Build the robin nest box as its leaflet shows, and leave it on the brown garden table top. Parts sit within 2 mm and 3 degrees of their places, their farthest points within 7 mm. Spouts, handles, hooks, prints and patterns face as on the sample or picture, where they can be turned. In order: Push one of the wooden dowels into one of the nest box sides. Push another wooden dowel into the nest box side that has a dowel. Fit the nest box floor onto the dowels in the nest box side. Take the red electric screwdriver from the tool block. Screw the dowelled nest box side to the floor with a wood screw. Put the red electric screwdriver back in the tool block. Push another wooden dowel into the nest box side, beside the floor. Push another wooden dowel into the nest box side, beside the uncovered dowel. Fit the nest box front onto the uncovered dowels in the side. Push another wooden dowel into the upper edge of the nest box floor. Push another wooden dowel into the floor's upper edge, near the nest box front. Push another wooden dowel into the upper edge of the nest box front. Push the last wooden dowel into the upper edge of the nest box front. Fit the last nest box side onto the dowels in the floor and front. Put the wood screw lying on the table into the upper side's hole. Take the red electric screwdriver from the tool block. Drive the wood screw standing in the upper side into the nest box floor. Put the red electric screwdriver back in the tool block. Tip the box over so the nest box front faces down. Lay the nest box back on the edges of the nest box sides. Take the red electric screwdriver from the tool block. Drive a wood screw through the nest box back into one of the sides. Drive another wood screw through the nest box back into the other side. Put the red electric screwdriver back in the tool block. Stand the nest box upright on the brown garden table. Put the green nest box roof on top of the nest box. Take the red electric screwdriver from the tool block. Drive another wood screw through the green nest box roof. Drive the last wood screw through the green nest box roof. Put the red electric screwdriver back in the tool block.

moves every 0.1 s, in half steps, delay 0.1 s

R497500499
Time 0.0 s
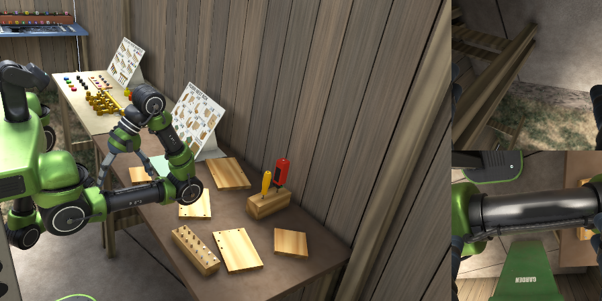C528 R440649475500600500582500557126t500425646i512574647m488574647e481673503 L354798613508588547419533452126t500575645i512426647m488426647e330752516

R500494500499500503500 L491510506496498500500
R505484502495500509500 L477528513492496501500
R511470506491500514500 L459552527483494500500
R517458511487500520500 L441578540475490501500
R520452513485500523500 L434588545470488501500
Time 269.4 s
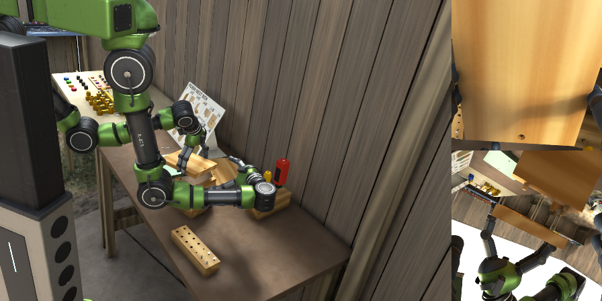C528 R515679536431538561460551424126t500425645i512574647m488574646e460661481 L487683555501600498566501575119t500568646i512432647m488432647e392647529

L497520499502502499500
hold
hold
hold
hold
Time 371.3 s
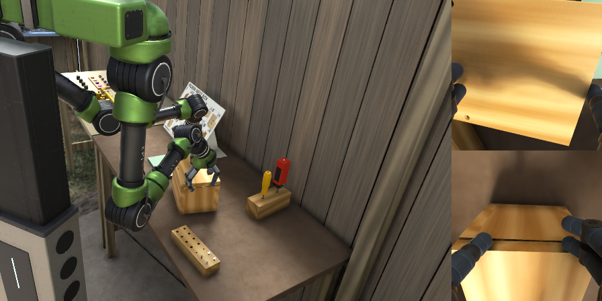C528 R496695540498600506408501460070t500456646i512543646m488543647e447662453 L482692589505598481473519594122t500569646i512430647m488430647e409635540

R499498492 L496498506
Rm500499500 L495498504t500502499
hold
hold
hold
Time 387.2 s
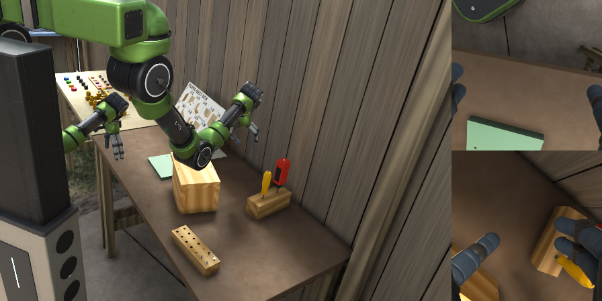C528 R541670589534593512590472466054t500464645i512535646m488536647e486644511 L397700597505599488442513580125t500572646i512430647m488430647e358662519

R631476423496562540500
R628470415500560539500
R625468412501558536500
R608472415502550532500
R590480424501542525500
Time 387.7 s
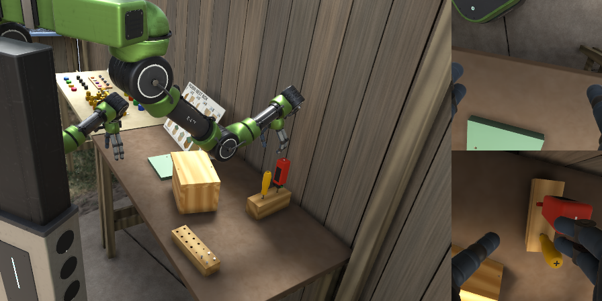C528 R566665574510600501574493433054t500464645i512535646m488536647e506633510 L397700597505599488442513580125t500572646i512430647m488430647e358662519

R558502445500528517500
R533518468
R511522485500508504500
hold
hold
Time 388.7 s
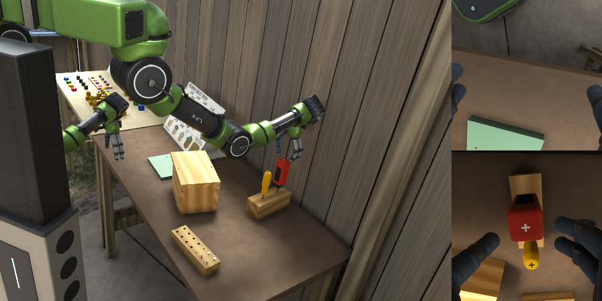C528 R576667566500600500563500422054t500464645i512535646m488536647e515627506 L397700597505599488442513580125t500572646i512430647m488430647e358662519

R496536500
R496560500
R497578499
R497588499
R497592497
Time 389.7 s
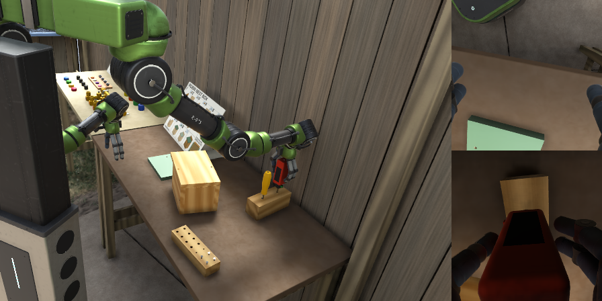C528 R576692566500600499562500422054t500464645i512535646m488536647e514628505 L397700597505599488442513580125t500572646i512430647m488430647e358662519

R497522499
R497512499
hold
hold
hold
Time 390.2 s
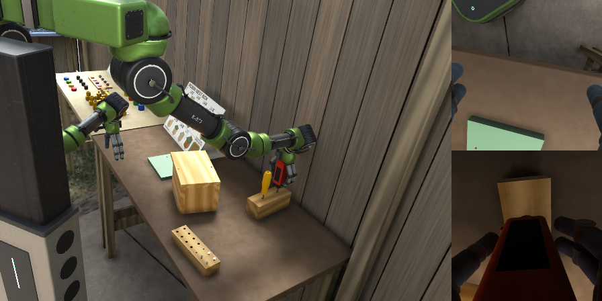C528 R576696566500600500562500422054t500464645i512535646m488536647e515627506 L397700597505599488442513580125t500572646i512430647m488430647e358662519

Rt500504500i500496500m500496500
Rt500512500i500488500m500488500
Rm500488500
Rt500505499i500496499m500496499
Rt500518494i500487496m500487496
Rt500533484i500474490m500474490
Rt500541477i500467486m500467486
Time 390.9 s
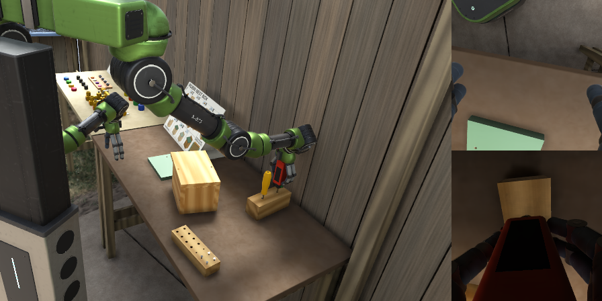C528 R576696566500600500562500422037t500473645i512527646m488527646e515628506 L397700597505599488442513580125t500572646i512430647m488430647e358662519

Ri500467486
Rt500540478i500466486m500466486
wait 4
R495492498
hold
hold
hold
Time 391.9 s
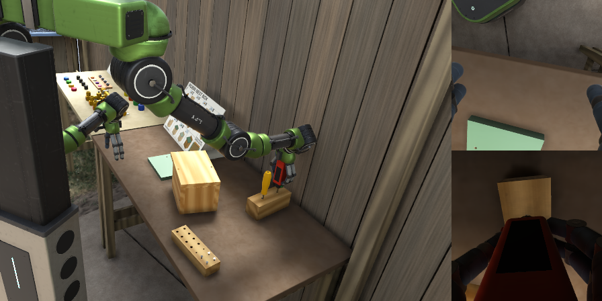C528 R576696566500600500562500422035t500474644i512526646m488526646e515628506 L397700597505599488442513580125t500572646i512430647m488430647e358662519

hold
R497482499
R497466499
R497438499
R495414498
R495394498
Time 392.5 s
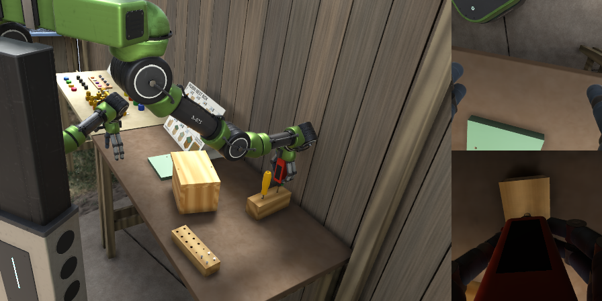C528 R576693566500600500562500422035t500474644i512526646m488526646e514628505 L397700597505599488442513580125t500572646i512430647m488430647e358662519

R489386500499500498500
R476402510500500494500
R454428520502500488500
R422460526504502483500
R392480527505504479500
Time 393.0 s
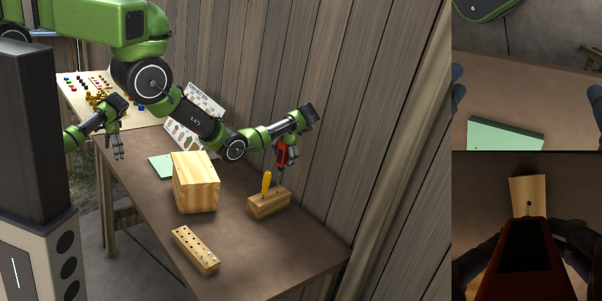C528 R574675567503600500562498422035t500474644i512526646m488526646e512631505 L397700597505599488442513580125t500572646i512430647m488430647e358662519

R370488513506508478500
R358490494506512478500
R358488468508518482500
R364486444505522485500
R379486421505526491500
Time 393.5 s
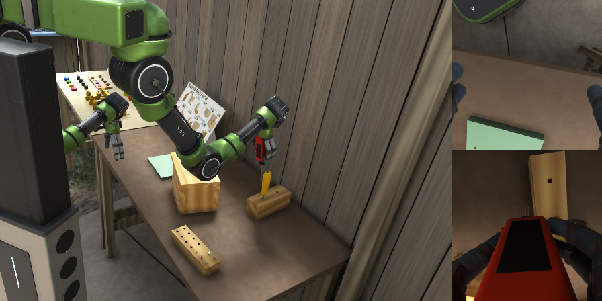C528 R552672569517599503557493418035t500474644i512526646m488526646e491648499 L397700597505599488442513580125t500572646i512430647m488430647e358662519

R393490402503530497500
R418500388499534503500
R442512381497534508500
R477528382495532515500
R512544388495528519500
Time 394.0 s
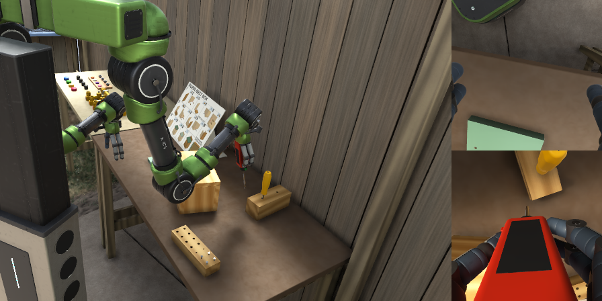C528 R533672551520598501540493409035t500474644i512526646m488526646e473659484 L397700597505599488442513580125t500572646i512430647m488430647e358662519

R547558400496520523500
R572568416499512524500
R581564434502506523500
R575554451507500517500
R552534469
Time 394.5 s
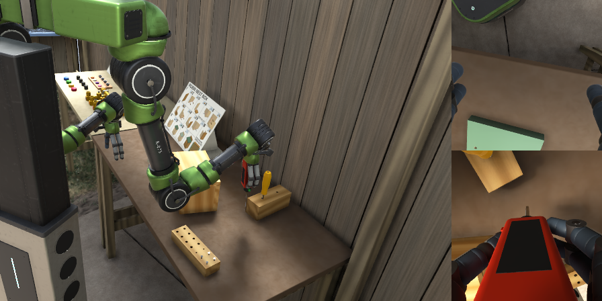C528 R540683532506600498529496404035t500474644i512526646m488526646e473660477 L397700597505599488442513580125t500572646i512430647m488430647e358662519

hold
hold
R499496496500500500500
hold
R499496498
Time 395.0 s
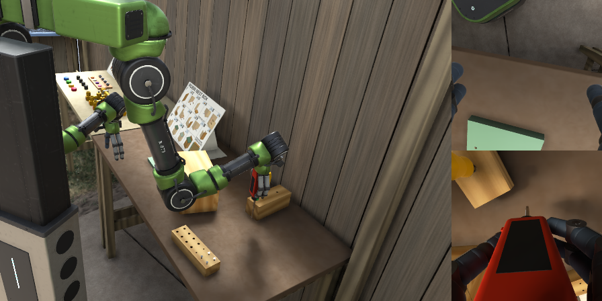C528 R547688529502600500530500405035t500474644i512526646m488526646e477659477 L397700597505599488442513580125t500572646i512430647m488430647e358662519

hold
L497498499
R497486499e501490502 L497490499e501490504
R496470500e501474502 L497472499e501474504
R496448500e503456501 L497452499e503456503
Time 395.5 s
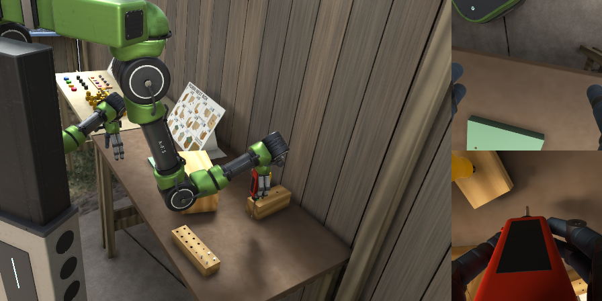C528 R548688529501600500530500404035t500474644i512526646m488526646e477659477 L397700597505599488442513580125t500572646i512430647m488430647e358662519

R497432499e503444503 L497436499e504444505
R497426499e505440502 L497430499e504440505
R497428499e505440502 L497432499e504440505
R497434499e503440501 L497438499e501442504
R497446499e500442500 L497450497e501442502
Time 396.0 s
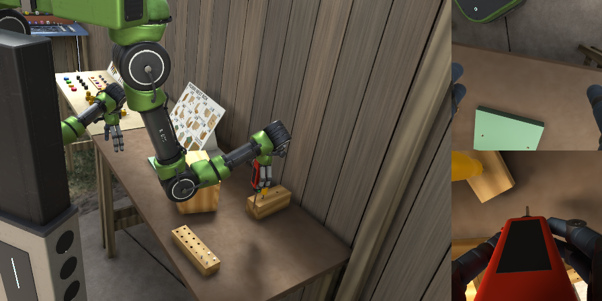C528 R547675529501600500530500404035t500474644i512526646m488526646e478647478 L398688597505599488442513580125t500572646i512430647m488430647e359650519

R497464499e497454499 L497466497e500452500
hold
hold
hold
hold
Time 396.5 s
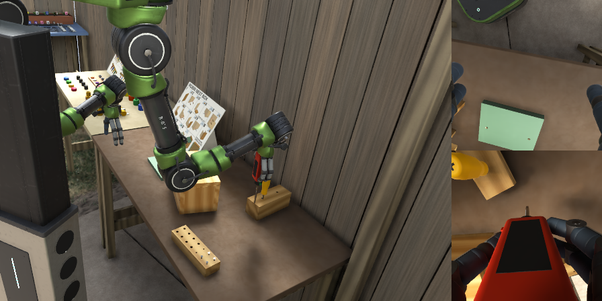C528 R548670529501600500530500405035t500474644i512526646m488526646e477641477 L397683596505599488442513580125t500572646i512430647m488430647e358644519

R482496481500504500500
R468498463500510500500
R447502435500518500500 L496498500
R430502414500524500500
R416506400500528500500
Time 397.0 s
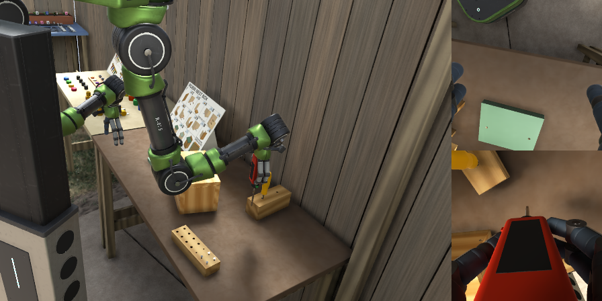C528 R543671523501600500524500403035t500474644i512526646m488526646e473643475 L398683597505599488442513580125t500572646i512430647m488430647e358644519

R410506391500530500500
R407508390501532502500
R407508388501532502500
R407508388499532503500
R407508388498532501500
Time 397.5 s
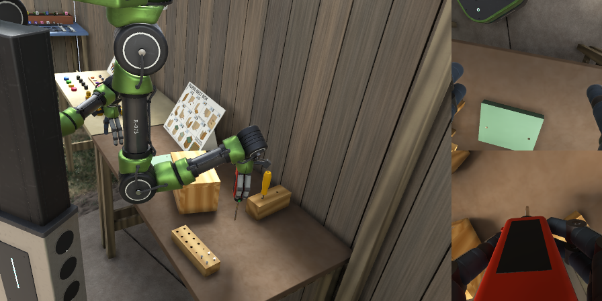C528 R527673502501600501504501400035t500474644i512526646m488526646e451645465 L397683597505599488442513580125t500572646i512430647m488430647e358644519

R407508388498532501500
R410510391498530501500
R420518407498526501500
R437528426498520501500
R460538453
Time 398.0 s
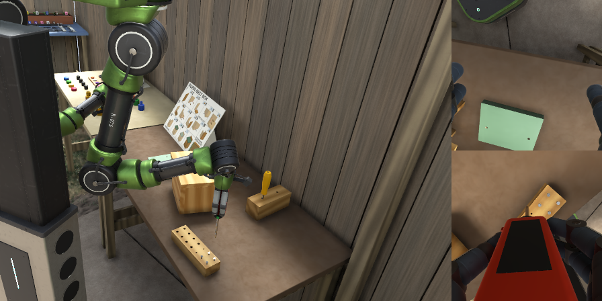C528 R511676482500600500484501401035t500474644i512526646m488526646e426642466 L397683597505599488442513580125t500572646i512430647m488430647e358644519

R479542474t500540479i500465485m500466485
R491532488
R498518494500502500500
R499506496
hold
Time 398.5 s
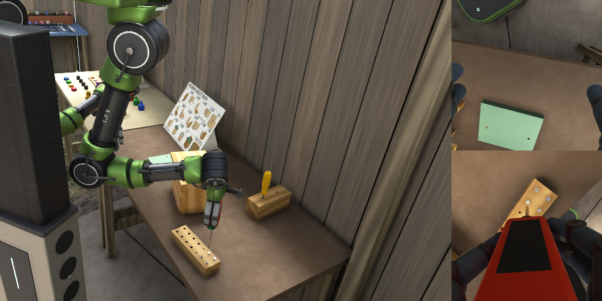C528 R508682477500600500480500402035t500474644i512526646m488526646e419639470 L397683597505599488442513580125t500572646i512430647m488430647e358644519

hold
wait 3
R499498498
R501500497
hold
hold
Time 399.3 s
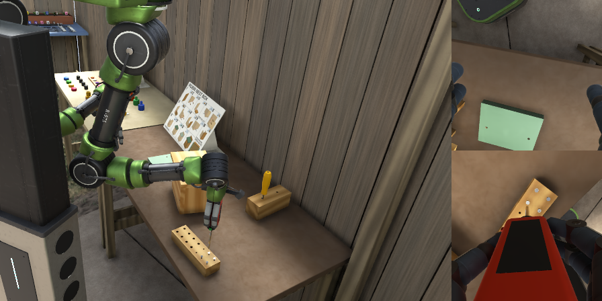C528 R508683477500600500480500402035t500474644i512526646m488526646e419639470 L397683597505599488442513580125t500572646i512430647m488430647e358644519

hold
R499504498
R499508498
R500512496
R500514496
R500514496
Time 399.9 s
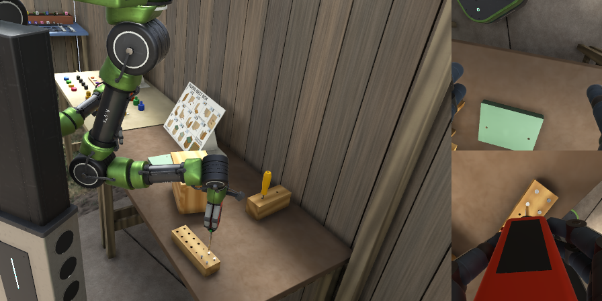C528 R508684477500600500480500402035t500474644i512526646m488526646e419639470 L397683597505599488442513580125t500572646i512430647m488430647e358644519

R500514496
R499514496
R499514498
R497510499
hold
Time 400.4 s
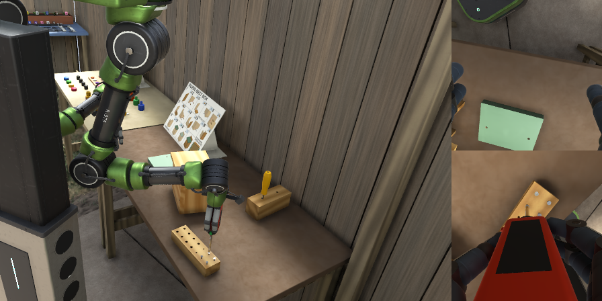C528 R508687477501600500480500402035t500474644i512526646m488526646e419639470 L397683597505599488442513580125t500572646i512430647m488430647e358644519

R497502499
R499496498
R499488498
R499478498
R499464498
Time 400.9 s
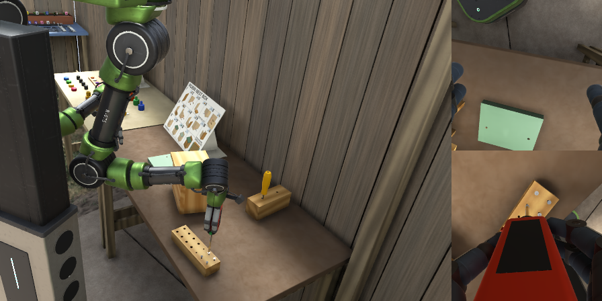C528 R508686477500600500480500402035t500474644i512526646m488526646e419639470 L397683597505599488442513580125t500572646i512430647m488430647e358644519

R499454496
R499446496
R499442498
R499454498 L499500498
hold
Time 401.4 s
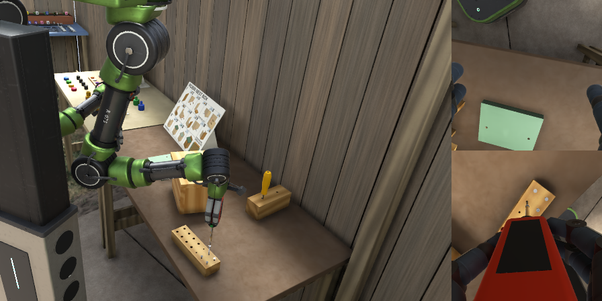C528 R508678477500600500480500402035t500474644i512526646m488526646e421640470 L397683597505599488442513580125t500572646i512430647m488430647e358644519

hold
hold
hold
hold
R498476505
R498456516501498504500
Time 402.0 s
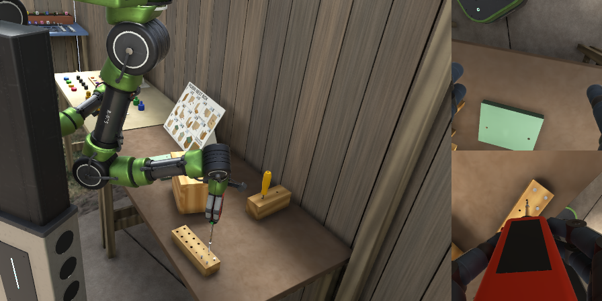C528 R508675477500600500480500402035t500474644i512526646m488526646e421640470 L397683597505599488442513580125t500572646i512430647m488430647e358644519

R495440547501492513500
R488434580500488522500
R478434608497482525500
R468434620494480524500
R455434625494476517500
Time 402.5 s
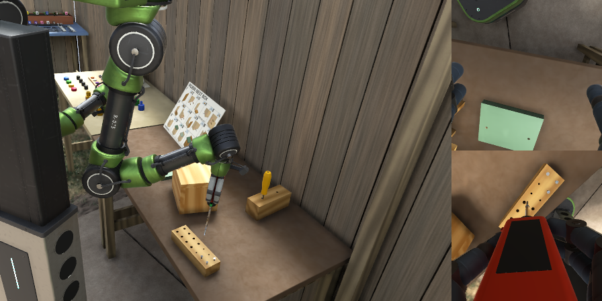C528 R506665489490600499487497401035t500474644i512526646m488526646e428642465 L397683597505599488442513580125t500572646i512430647m488430647e358644519

R446434626493474509500
R438438627494472502500
R434440627496470495500
R432446628500468489500
R432452628504468483500
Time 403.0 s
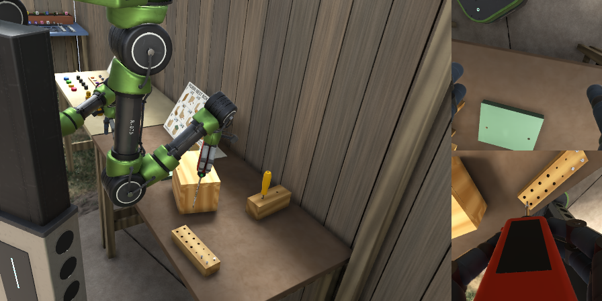C528 R496654513488599491505491400035t500474644i512526646m488526646e442645460 L397683597505599488442513580125t500572646i512430647m488430647e358644519

R435458631508468482500
R439464634511470483500
R442470637512474487500
R443476639513478490500
R443480640513482495500
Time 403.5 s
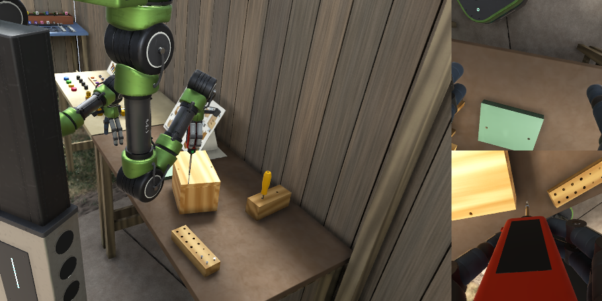C528 R484647538500600494523494403035t500474644i512526646m488526646e453645466 L397683597505599488442513580125t500572646i512430647m488430647e358644519

R444482636512486497500
R447488622509490501500
R453498600508492503500
R466516567
R482530535
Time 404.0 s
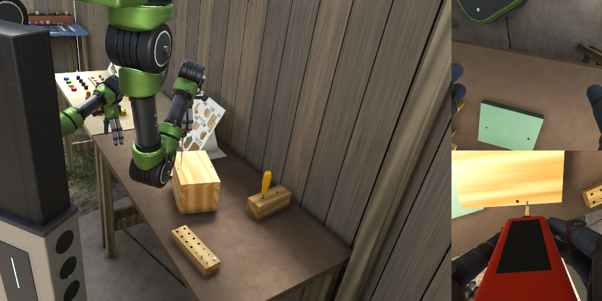C528 R474645561501600500531499405035t500474644i512526646m488526646e458644481 L397683597505599488442513580125t500572646i512430647m488430647e358644519

R492528514
hold
hold
hold
hold
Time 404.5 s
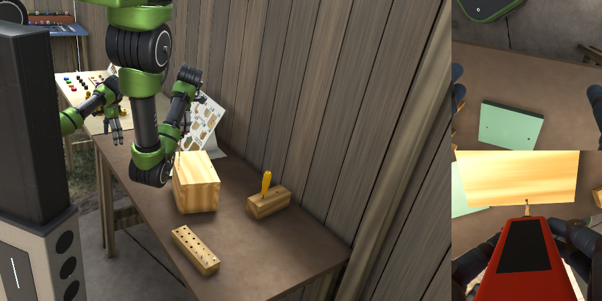C528 R472649565500600501532501405035t500474644i512526646m488526646e457644480 L397683597505599488442513580125t500572646i512430647m488430647e358644519

hold
R497504499
R495512498
R495518498499502498500
R497520497
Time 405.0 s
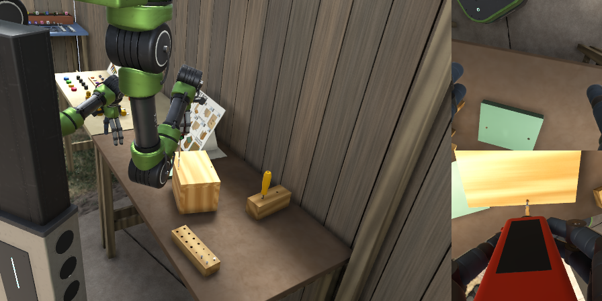C528 R472651565500600501532501405035t500474644i512526646m488526646e457644480 L397683597505599488442513580125t500572646i512430647m488430647e358644519

R499520498
R499520498
R499524498
R499526496
R499526496
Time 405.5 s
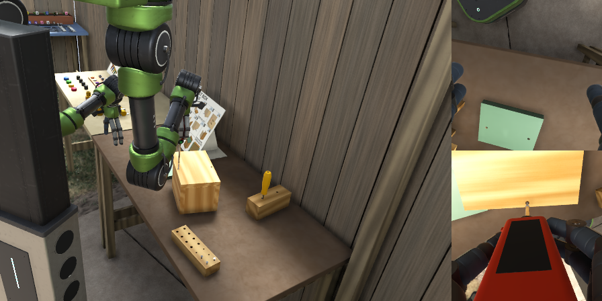C528 R472655565501600500531500405035t500474644i512526646m488526646e456645477 L397683597505599488442513580125t500572646i512430647m488430647e358644519

R499526496
R499522498
R499524498
hold
R501524497t500540477i500466486m500466486
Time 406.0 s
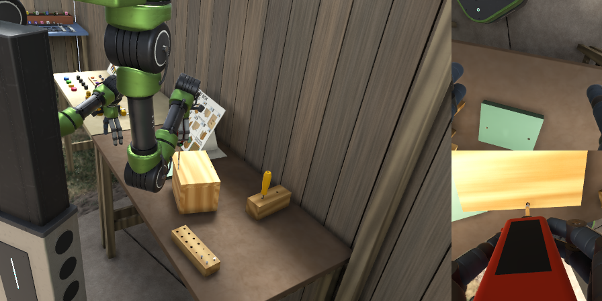C528 R471658565501600501531501405035t500474644i512526645m488526646e456645476 L397683596505599488442513580125t500572646i512430647m488430647e358644519

hold
hold
hold
R500522496500500500500
hold
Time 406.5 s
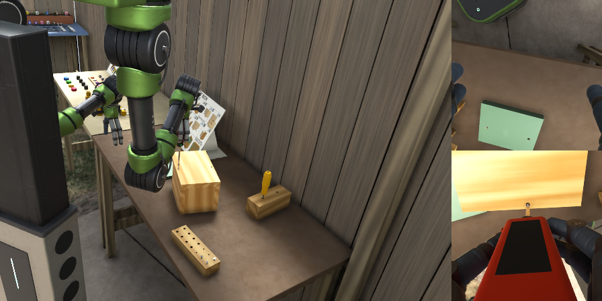C528 R472658565501600501532501405034t500475644i512526645m488526646e456645476 L397683596505599488442513580125t500572646i512430647m488430647e358644519

R500522496
R499524498
R499526498
hold
R499526498
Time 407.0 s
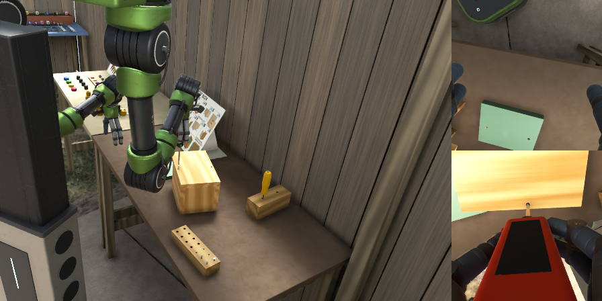C528 R471659565501600501532501405034t500475644i512526645m488527646e455645475 L397683596505599488442513580125t500572646i512430647m488430647e358644519

hold
R499526498
hold
R499526498
R501526497
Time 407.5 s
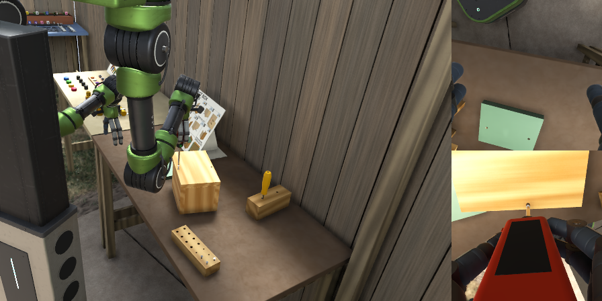C528 R471659565501600501532500405034t500475644i512526645m488527646e455645475 L397683596505599488442513580125t500572646i512430647m488430647e358644519

R500526496
R500526496
hold
R501526497
hold
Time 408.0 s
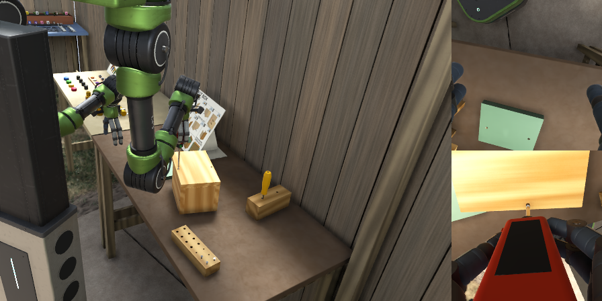C528 R471660565501600501532501405034t500475644i512526645m488527646e455645475 L397683596505599488442513580125t500572646i512430647m488430647e358644519

hold
hold
hold
hold
hold
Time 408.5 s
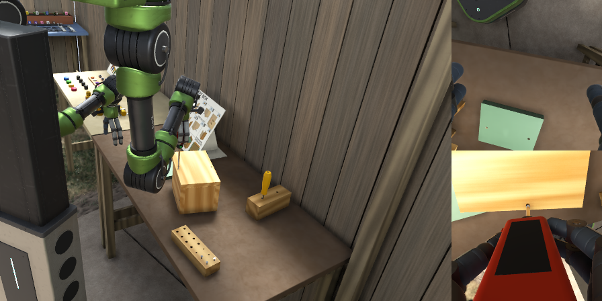C528 R471660565501600501533501405034t500475644i512526645m488527646e455645475 L397683596505599488442513580125t500572646i512430647m488430647e358644519

hold
hold
R499522496
R499524496
R499526496
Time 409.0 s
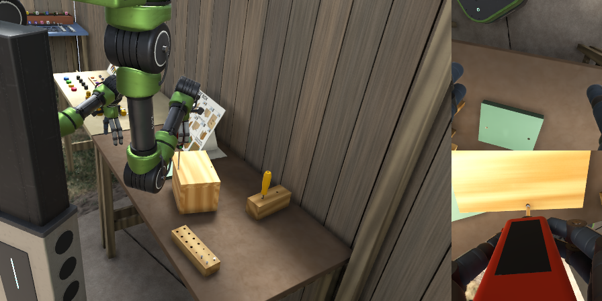C528 R471660565501600501533501405034t500475644i512526645m488527646e455645475 L397683596505599488442513580125t500572646i512430647m488430647e358644519

hold
R499526498
R501526497
R501528497
hold
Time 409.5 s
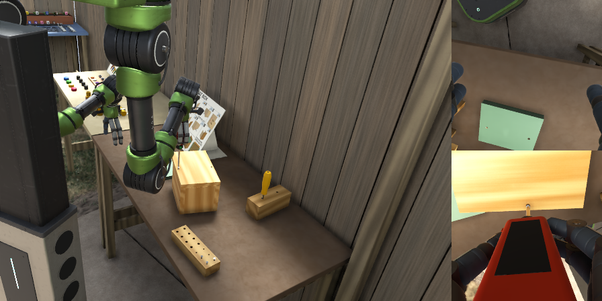C528 R471661565502600501533501406034t500475644i512526645m488527646e455645474 L397683596505599488442513580125t500572646i512430647m488430647e358644519

hold
hold
hold
R499528498
hold
